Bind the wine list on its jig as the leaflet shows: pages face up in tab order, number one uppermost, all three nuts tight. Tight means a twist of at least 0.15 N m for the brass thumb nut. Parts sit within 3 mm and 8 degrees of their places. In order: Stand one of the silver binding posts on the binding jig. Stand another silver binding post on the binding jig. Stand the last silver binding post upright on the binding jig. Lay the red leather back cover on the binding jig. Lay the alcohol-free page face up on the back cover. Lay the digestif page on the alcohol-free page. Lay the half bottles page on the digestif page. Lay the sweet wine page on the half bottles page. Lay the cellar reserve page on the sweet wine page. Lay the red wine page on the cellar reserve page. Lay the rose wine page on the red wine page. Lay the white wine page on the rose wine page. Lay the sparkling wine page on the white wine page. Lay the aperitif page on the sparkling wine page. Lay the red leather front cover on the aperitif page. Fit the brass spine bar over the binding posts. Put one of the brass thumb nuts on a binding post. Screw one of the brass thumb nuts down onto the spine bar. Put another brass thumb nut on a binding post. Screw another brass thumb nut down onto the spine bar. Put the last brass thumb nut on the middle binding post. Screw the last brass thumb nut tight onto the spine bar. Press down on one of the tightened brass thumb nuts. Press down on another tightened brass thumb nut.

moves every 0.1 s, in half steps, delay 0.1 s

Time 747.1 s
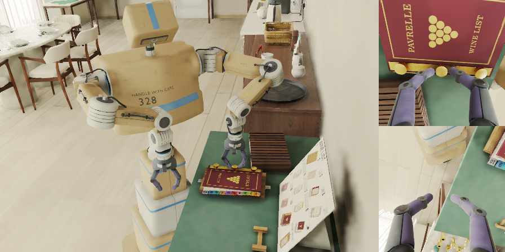C529 R465719523500600500600500507036t500473646i500526647e422624506 L538734576499600500400500502029t500523646i500477647e577632595

L498498500502400500500
L498498500502398500500e498504498
L496498502500398498500
L496496502500400498500
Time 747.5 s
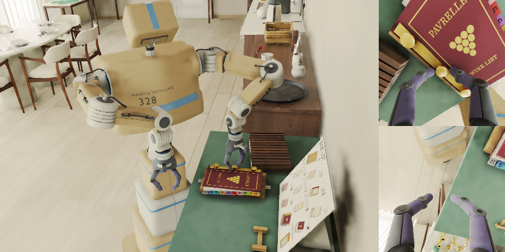C529 R465719523500600500600500507036t500473646i500526647e422624506 L538734576500600500425500434029t500523646i500477647e577634596

L496496502500400500500
L498498502500400500500
L498498500500400500500
L498498500500400500500e500502500
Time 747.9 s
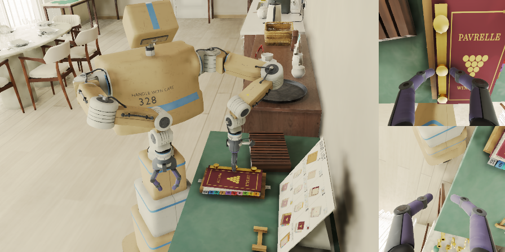C529 R465719523500600500600500507036t500473646i500526647e422624506 L538734576500600500489500401029t500523646i500477647e578636597

L498496500500400500500
L498496502500400500500
L498498502500406500500
L498498500500440500500
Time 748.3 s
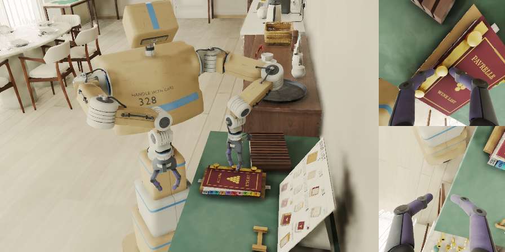C529 R465719523500600500600500507036t500473646i500526647e422624506 L538734576500600499559500419029t500523646i500477647e578637598

hold
hold
L496496502
hold
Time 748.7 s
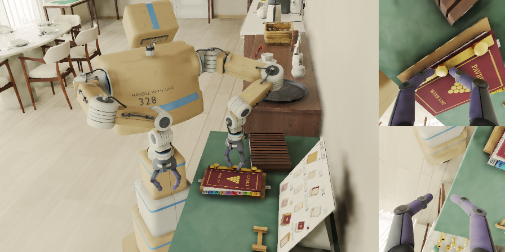C529 R465719523500600500600500507036t500473646i500526647e422624506 L538734576500600500572500431029t500523646i500477647e578638598

Lt500495500i500505500
L498500502
Lt500495500i500505500
L498500502t500501500i500506500
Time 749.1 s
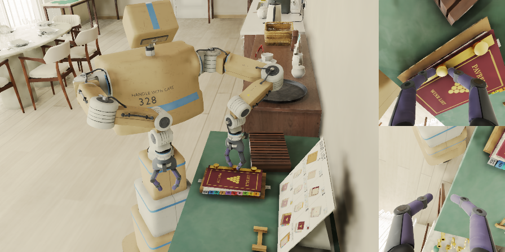C529 R465719523500600500600500507036t500473646i500526647e422624506 L538734576500600499572500430023t500520646i500481647e578638598

Lt500495498i500508497
Lt500485494i500521491
Lt500475489i500532482
Lt500474487i500535480
Lt500474488
Lt500475488
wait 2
Lt500478490i500532483
Lt500484493i500524489
L498496502500508500500t500489496i500517493
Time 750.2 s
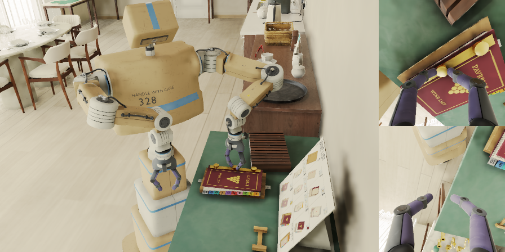C529 R465719523500600500600500507036t500473646i500526647e422624506 L538734576500600499572500430018t500518645i500483646e578638599

L498496502500546500500
L498496502500580498500
L498496500500560498500t500486495i500519492
L496496500500522500500
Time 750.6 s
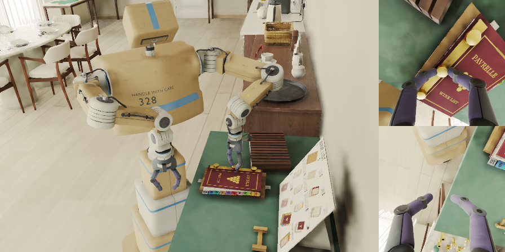C529 R465719523500600500600500507036t500473646i500526647e422624506 L538734576500600500542500409018t500519645i500484646e578638598

Lt500484494i500523490
Lt500481492i500526488
Lt500479490i500529485
Lt500477489i500532483
L496498502500502500500t500475488i500534481
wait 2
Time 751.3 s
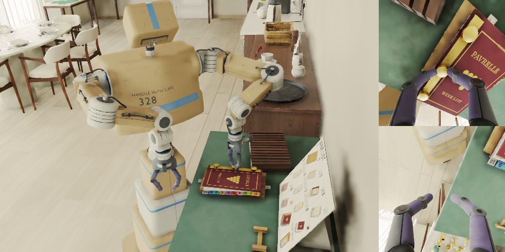C529 R466719523500600500600500507036t500473646i500526647e422624506 L538734576500600500538500408017t500518645i500484646e578638598

L496496502500548500500e495490492
L496496502500586500500
L496496502500566500500
L494496500500528500500
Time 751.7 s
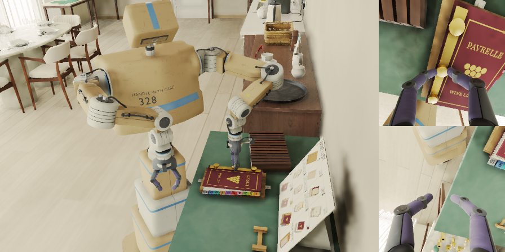C529 R466719523500600500600500507036t500473646i500526647e422624506 L538734576500600500503500400017t500518645i500484646e578636597

hold
hold
L496496502500548500500
L496496502498588500500
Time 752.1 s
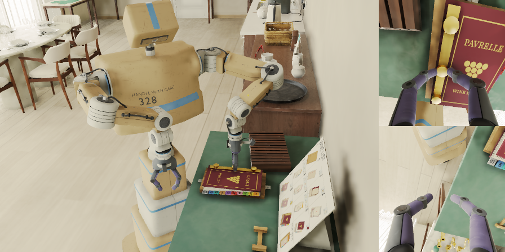C529 R466719523500600500600500507036t500473646i500526647e422624506 L538734576500600500495500400017t500518645i500484646e578636597

L496496502498568500500
L496496502500526498500
hold
L494496502500504500500
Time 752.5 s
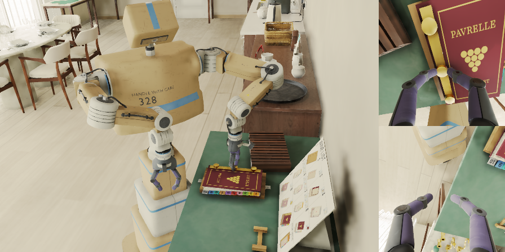C529 R466719523500600500600500507036t500473646i500526647e422624506 L538734576500600500458500409017t500518645i500484646e578636597

hold
hold
L496496502500548500500
L496496502500586500500e493488490
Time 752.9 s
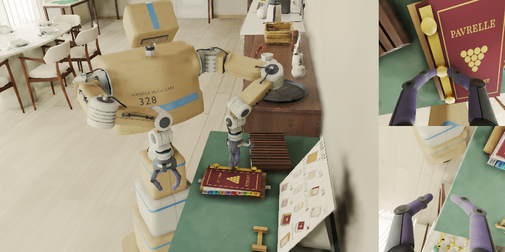C529 R466719523500600500600500507036t500473646i500526647e422624506 L538734576500600500455499411017t500518645i500484646e578636597

L496496502500570500500
hold
L496496502500508500500
hold
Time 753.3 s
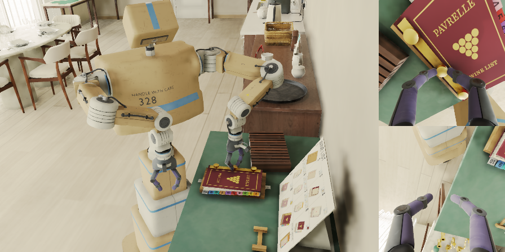C529 R465719523500600500600500507036t500473646i500526647e422624506 L538734576500600500425499434017t500518645i500484646e577634596

L496496502500510500500
L496496502500548500500
L496496502500582498500
L496496502500564498500
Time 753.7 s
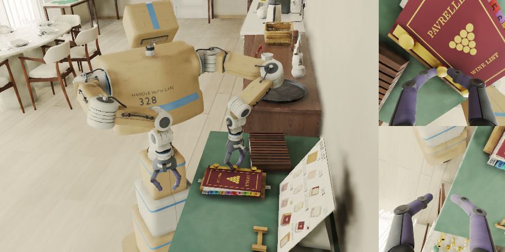C529 R466719523500600500600500507036t500473646i500526647e422624506 L538734576500600500412500452017t500518645i500484646e577634596

L496496502500528500500
hold
hold
L496496500500548500500
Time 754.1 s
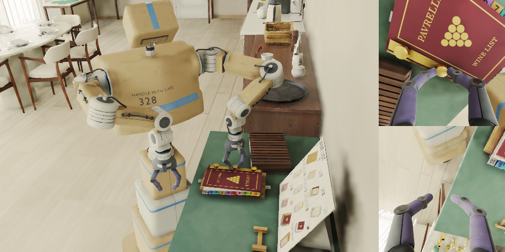C529 R465719523500600500600500507036t500473646i500526647e422624506 L538734576500600500405500470018t500518645i500483646e577633596

L496496500500586500500
L496496496498564500500
L495496492498526500500
hold
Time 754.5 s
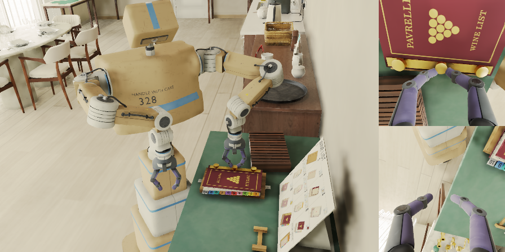C529 R466718524500600500600500507036t500473646i500526647e422624506 L538734578500600501401500511014t500514644i500484646e577633595

Lt500480490i500534481
Lt500484493i500527487
Lt500495498i500510497
Lt500501500i500499500
Lt500503500i500497500
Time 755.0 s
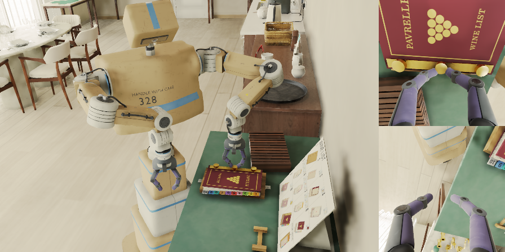C529 R465719523500600500600500507036t500473646i500526647e422624506 L538734578500600501401500512015t500515645i500484646e577633595

Lt500504500i500496500
Lt500508500i500494499
Lt500508501i500493500
Li500495500
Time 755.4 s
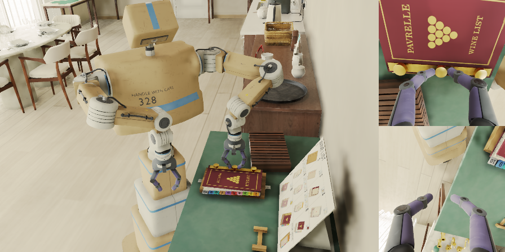C529 R465719523500600500600500506036t500473646i500526647e422624506 L537734575500600500401500512026t500521645i500478646e576633595

Li500498501
hold
L500494502
L502474502i500501500
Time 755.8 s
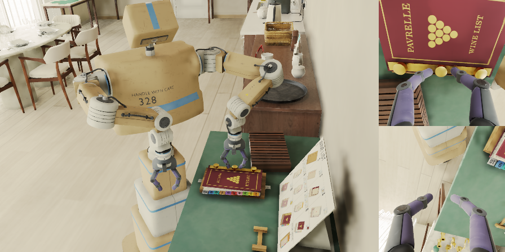C529 R465719523500600500600500507036t500473646i500526647e422624506 L537734576500600500401500511036t500526646i500473647e577633595

L504456500500496500500e506460504
L520458495500472500500e511464513
L537472491500444500500
L551486488500426500500
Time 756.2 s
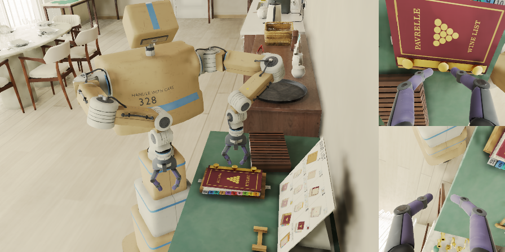C529 R465719523500600500600500507036t500473646i500526647e422624506 L540728575500600500400500503036t500526646i500474647e578627597

L559494488502418498500
L561498486502416498500
L557502486500420500500
L541514491500442500500
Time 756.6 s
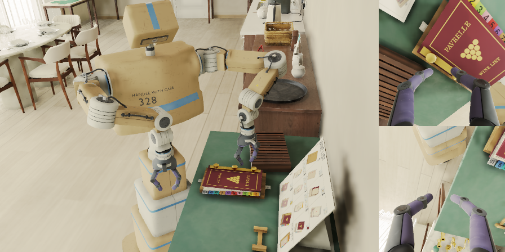C529 R466719523500600500600500507036t500473646i500526647e422624506 L552726572500600500415500448036t500526646i500474647e582626605

L522526496500468498500
L506532500500488498500
L500532500
L498518500
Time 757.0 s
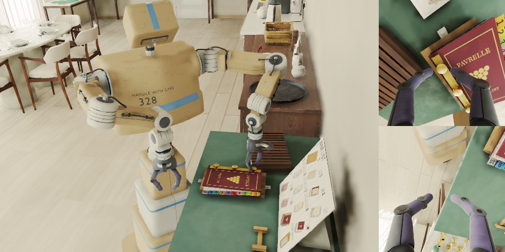C529 R466719523500600500600500507036t500473646i500526647e422624506 L559732571500600501434500425036t500526646i500474647e583630607

hold
hold
Lt500495500i500506500
hold
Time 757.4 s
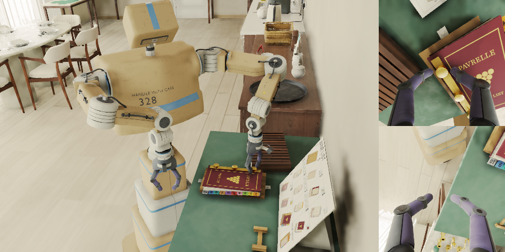C529 R465719523500600500600500507036t500473646i500526647e422624506 L559735571500600500434500425036t500526646i500474647e583632606

L496498502t500495500i500506500
Lt500495500i500506500
Lt500495500i500506500
Lt500498500i500501500
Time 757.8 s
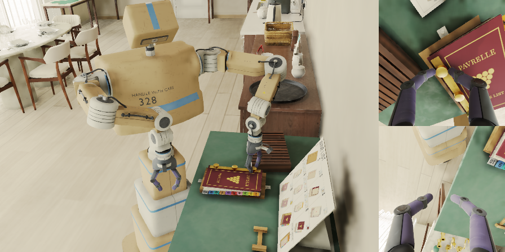C529 R465719523500600500600500507036t500473646i500526647e422624506 L558735571500600500433500425024t500520646i500480647e583632606

Lt500491496i500514494
Lt500482492i500528486
Lt500475488i500537479
hold
hold
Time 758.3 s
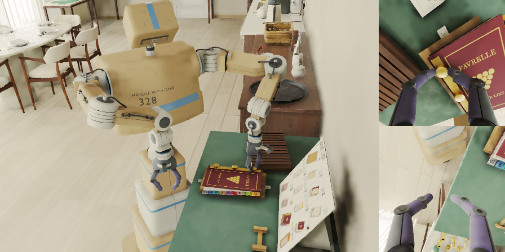C529 R466719523500600500600500507036t500473646i500526647e422624506 L558735571500600500433500425018t500518646i500483646e583632606

Lt500476488
hold
hold
L496494500498508500500
L496494500498546500500e498492494
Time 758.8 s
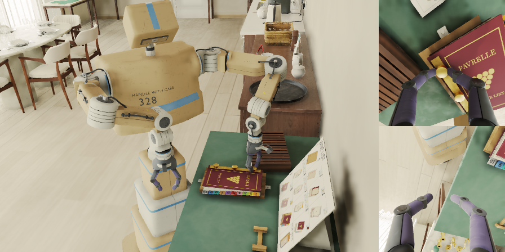C529 R466719523500600500600500507036t500473646i500526647e422624506 L558735571500600500433500426018t500517645i500483646e583632606

L498496500500580500500e498496494
L498494500500562498500
hold
hold
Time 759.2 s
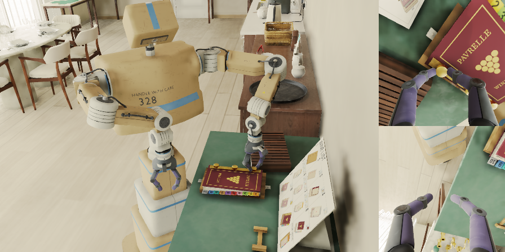C529 R465719523500600500600500507036t500473646i500526647e422624506 L558735571500600500410501456018t500517645i500482647e583631606

hold
L498496496498538500500
L498496496498568500500
L500496494498552500500
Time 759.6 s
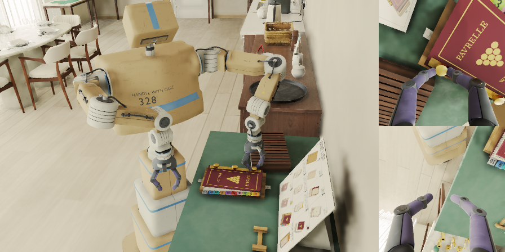C529 R465719523500600500600500507036t500473646i500526647e422624506 L558735572501600501404501472016t500516644i500483646e583631606

hold
hold
L497496486496502500500
Lt500484493i500528486
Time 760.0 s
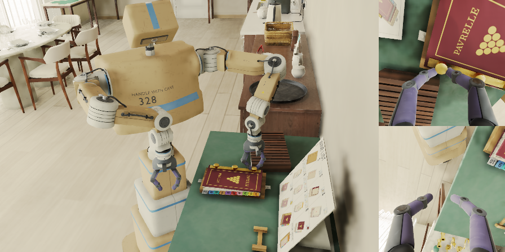C529 R465719523500600500600500507036t500473646i500526647e422624506 L558735573501600502401501488015t500515644i500483646e582631605

Lt500494498i500510496
Lt500501500i500499500
L499496486t500503500i500497500
Lt500505500i500495500
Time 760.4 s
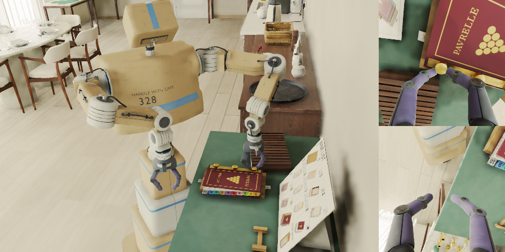C529 R465719523500600500600500507036t500473646i500526647e422624506 L558735573501600502401501488018t500516645i500482646e582631605

Lt500510501i500491500
Lt500511501i500492500
Lt500511502i500493500
Lt500508501
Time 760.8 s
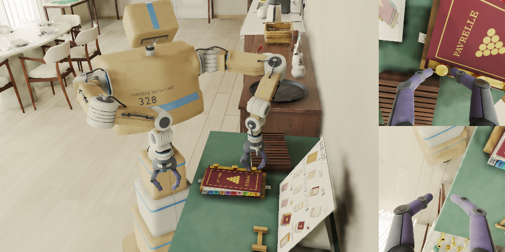C529 R466719523500600500600500507036t500473646i500526647e422624506 L559735572500600501401500488037t500526645i500473647e582631605

Lt500505501i500499499
L496492496t500495500i500510498
L494474496t500486497i500521494
L488456499498498500500t500477493i500533488
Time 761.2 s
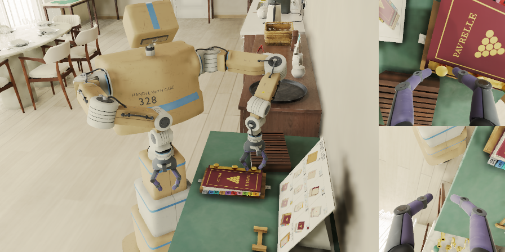C529 R466719523500600500600500507036t500473646i500526647e422624506 L558734571500600500401500488037t500527646i500474646e582630605

L459458511500482500500t500502501i500495502
L429472519500464500500t500510503i500485505
L409484523500454500500
L401494521502450500500
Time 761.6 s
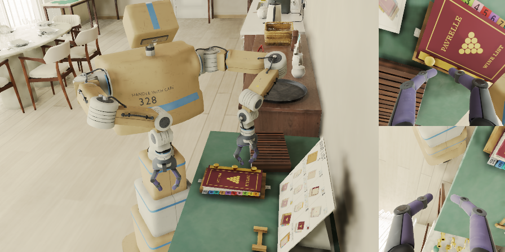C529 R465719523500600500600500507036t500473646i500526647e422624506 L548727573500600499404500472029t500524645i500479646e582627604

L399498523502450500500
L401498523500450500500i500499500
L407498523500452502500
L413500520500456502500
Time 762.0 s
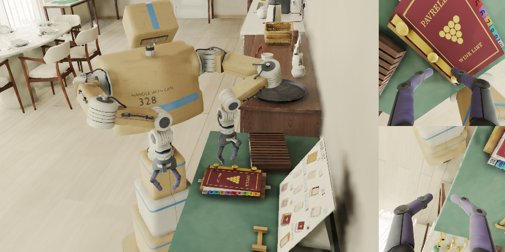C529 R465719523500600500600500507036t500473646i500526647e422624506 L528727578501600499420500439036t500526646i500474646e574631591

L439514516502470500500
L467528508500484500500
L488534503500494500500
L498530504e498522502
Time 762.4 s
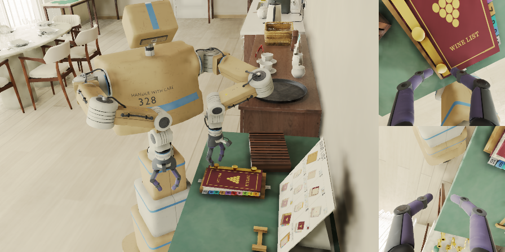C529 R465719523500600500600500507036t500473646i500526647e422624506 L517731580500600500433500426036t500526646i500474646e564637581

L500518502
hold
hold
hold
hold
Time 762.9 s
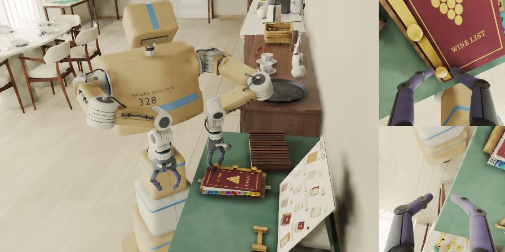C529 R465719523500600500600500507036t500473646i500526647e422624506 L517735580500600500433500425036t500526646i500474646e563640581

hold
L500498502
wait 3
Lt500495500i500505500
hold
Lt500495500
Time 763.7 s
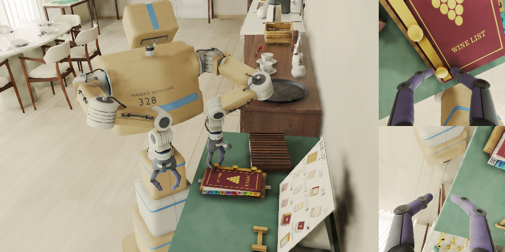C529 R465719523500600500600500507036t500473646i500526647e422624506 L517735581500600500433500425034t500525646i500475646e563640581

Lt500495500i500505500
Lt500495500i500505500
Lt500495500i500505500
Lt500499500i500501500
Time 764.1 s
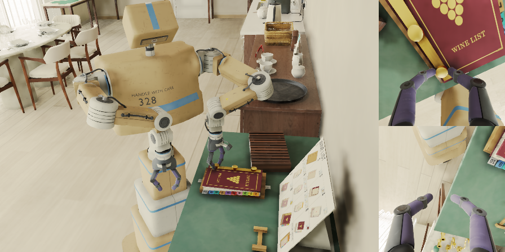C529 R465719523500600500600500507036t500473646i500526647e422624506 L517735580500600500433500425022t500519646i500481647e563640581

Lt500491496i500514494
Lt500481492i500527487
Lt500475487i500536480
hold
Lt500475488
hold
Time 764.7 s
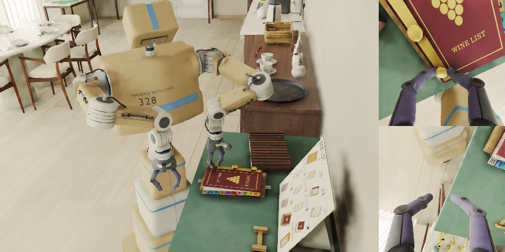C529 R465719523500600500600500507036t500473646i500526647e422624506 L517735580500600500433500425017t500517645i500483646e563640581

Lt500476488
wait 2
L498496502500524500500
L498496502500568500500
L498496502500576500500
L500496500500544500500
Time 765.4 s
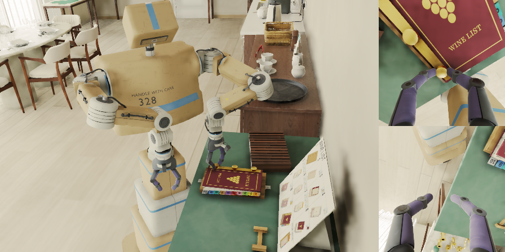C529 R465719523500600500600500507036t500473646i500526647e422624506 L517735581500600500419500442017t500517645i500483646e563640581

L498498504
L496498506
hold
Lt500487495i500519493
Lt500499500i500501500
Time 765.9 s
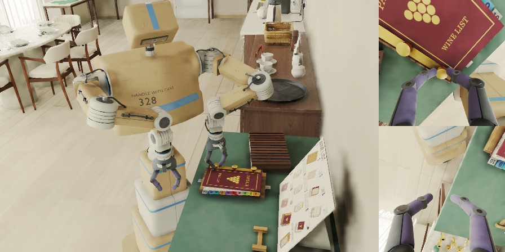C529 R465719523500600500600500507036t500473646i500526647e422624506 L517735580500600500409500458017t500517645i500483646e563639581

Lt500502500i500498500
Lt500504500i500496500
Lt500510500i500490500
Lt500516500i500484500
Lt500513500i500483500
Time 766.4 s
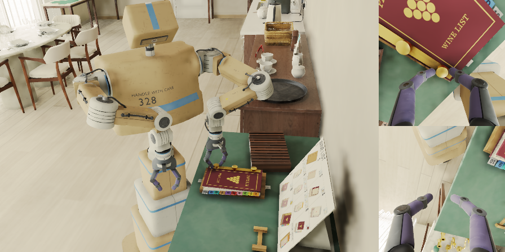C529 R465719523500600500600500507036t500473646i500526647e422624506 L517735581500600500409500459032t500525646i500477646e563639581

Lt500506500i500491500
Li500499500
Lt500499500
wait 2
L498486502
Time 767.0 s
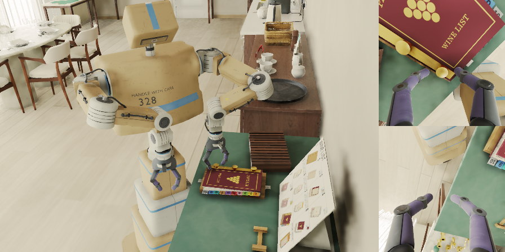C529 R465719523500600500600500507036t500473646i500526647e422624506 L517735581500600500409500458051t500534646i500466646e563639581

L498464502
L498444502
L498430502
L498430500e500434498
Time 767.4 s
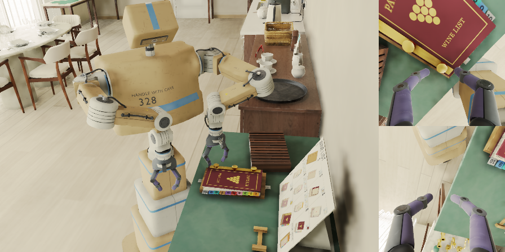C529 R465719523500600500600500507036t500473646i500526647e422624506 L517728581500600500409500458050t500534646i500467646e564634580

L498438502
L498456502
L498480502
hold
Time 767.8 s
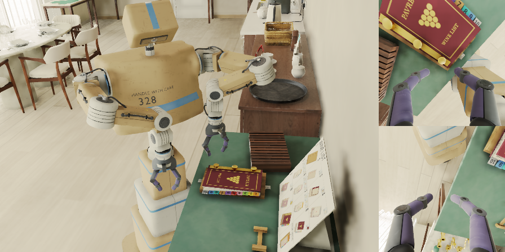C529 R465719523500600500600500507036t500473646i500526647e422624506 L517716581500600500409500458050t500534646i500467646e564622580

hold
hold
hold
L520486505
L545472507
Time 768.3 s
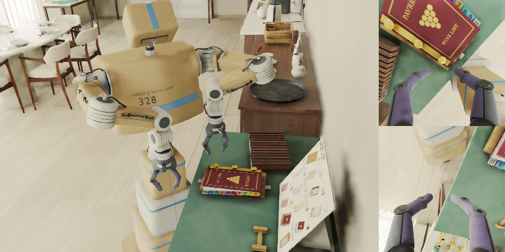C529 R465719523500600500600500507036t500473646i500526647e422624506 L517715581500600500409500458050t500534646i500467646e564622580

L565462511
L577458512e559448590
L581456512e553446600
L579454510e548462603
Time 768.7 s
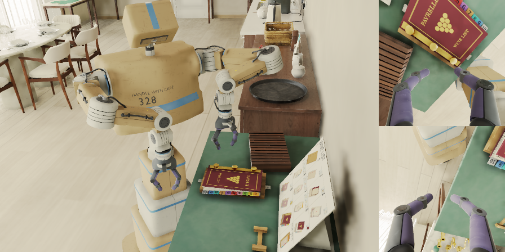C529 R465719523500600500600500507036t500473646i500526647e422624506 L530709582500600500409500458050t500534646i500467646e575614595

L567462509
L549472506
L524482504
hold
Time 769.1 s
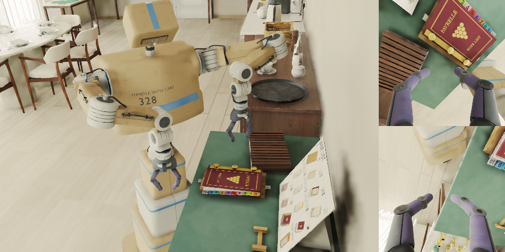C529 R466719523500600500600500507036t500473646i500526647e422624506 L545701584499600500409500458050t500534646i500467646e583609613

L498496500
hold
hold
hold
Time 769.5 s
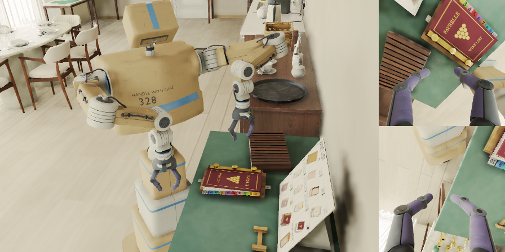C529 R465719523500600500600500507036t500473646i500526647e422624506 L546700584500600500409500458050t500534646i500467646e583609615

hold
hold
hold
hold
